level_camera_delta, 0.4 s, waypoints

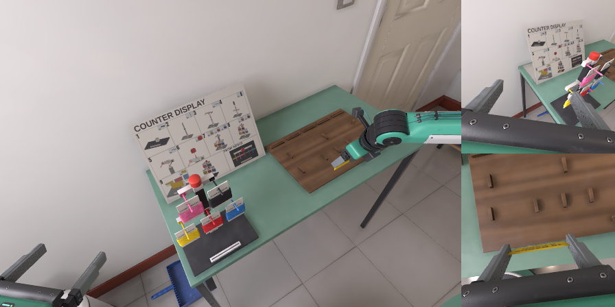R 319 640 526, -19 92 34, 87 0 49, 89. L -341 415 154, 8 40 91, 99 9 -13, 110. Base. Camera 1515, -8 74 67, 99 11 0

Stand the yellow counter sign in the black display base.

R372502404500500500491 L500500500 B500500500
